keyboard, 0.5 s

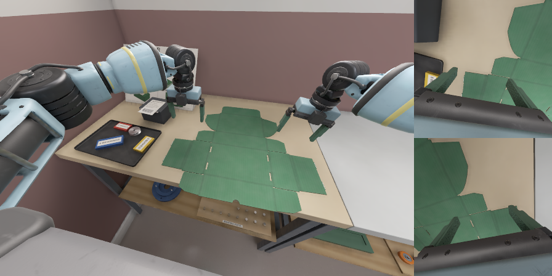R 326 344 371, -13 99 4, 95 14 -29, 110. L -79 334 456, 1 100 -1, 98 -1 -22, 110. Base. Head 12 45. Camera 433, 0 71 71, 100 0 0

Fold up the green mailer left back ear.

R> d17 r7 s2 k1 q3 l6
